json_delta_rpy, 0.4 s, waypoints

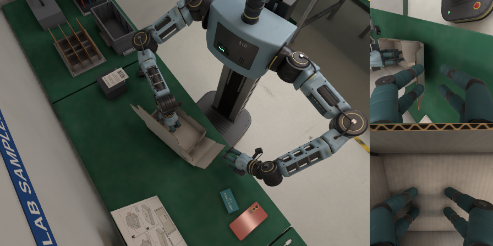R 450 -66 18, 0 0 -100, 2 100 0, 40, tips 19 -28 131, 19 28 131, -19 28 131, -19 -28 131. L 424 258 109, -1 -68 -73, 1 73 -68, 23, tips 19 20 131, 19 -19 131, -19 -20 131, -19 19 131. Base. Camera 770 282 1102, -32 -25 -91, -66 75 2

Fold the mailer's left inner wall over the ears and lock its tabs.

{"right": {"position": {"x": -0.5, "y": -0.9, "z": -8.5}, "rotation": {"roll": -0.2, "pitch": 0.3, "yaw": -0.2}, "grip": 0.38, "thumb": {"thumb_x": 0.0, "thumb_y": -2.0, "thumb_z": 0.0}, "index": {"index_x": 0.0, "index_y": 0.0, "index_z": 0.9}, "middle": {"middle_x": 0.0, "middle_y": 0.2, "middle_z": -0.2}, "ring": {"ring_x": 0.0, "ring_y": -0.2, "ring_z": -0.1}}, "left": {"position": {"x": -2.2, "y": -59.6, "z": -22.5}, "rotation": {"roll": -0.6, "pitch": 0.0, "yaw": -0.3}, "grip": 0.22, "thumb": {"thumb_x": 0.0, "thumb_y": 0.4, "thumb_z": 0.1}, "index": {"index_x": 0.0, "index_y": -0.3, "index_z": 0.2}, "middle": {"middle_x": 0.0, "middle_y": -0.4, "middle_z": 0.3}, "ring": {"ring_x": 0.0, "ring_y": 0.8, "ring_z": 0.3}}}
